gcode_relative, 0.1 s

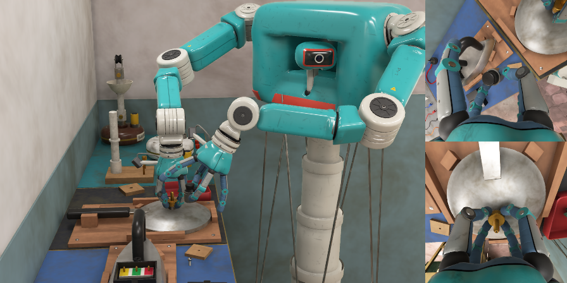R 518 -100 63, 0 -1 -100, -100 -1 0, 25, tips 0 -19 124, 19 0 124, 0 20 124, -19 0 124. L 593 67 156, 41 -34 -85, -61 -79 2, 22, tips 0 16 123, 75 0 122, 0 -19 123, -75 0 122. Base. Camera 1342 927 617, -66 -70 -29, -73 69 0

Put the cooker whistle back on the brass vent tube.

T1 G91 G1 X0.0 Y0.0 Z0.0 A0.0 B0.0 C0.0 S20.1
T1 M100 (thumb) 0.0 -2.1 -0.7
T1 M100 (middle) 0.0 -4.4 -1.5
T1 M100 (ring) -1.7 0.0 -0.6
T2 G91 G1 X0.0 Y0.0 Z0.0 A0.0 B0.0 C0.0 S7.0
